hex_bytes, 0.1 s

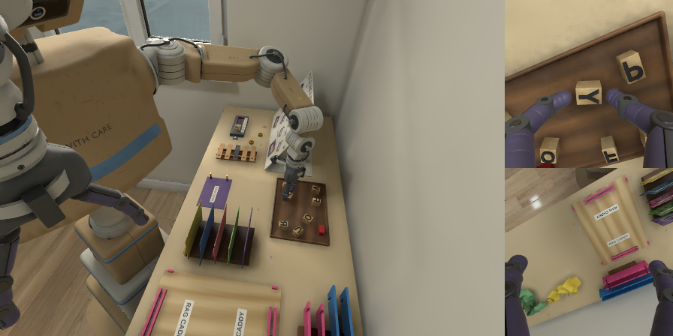R -179 280 146, 0 100 0, 61 0 79, 126, tips 0 -74 146, 0 74 147. L 158 703 629, 0 100 0, 48 0 88, 36, tips 0 27 146, 0 -26 146. Base. Camera 737, 2 68 73, 100 -4 0

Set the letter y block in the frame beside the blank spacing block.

800800800800800800000800800800800800800800800800800800800B68800800800800800800800800800
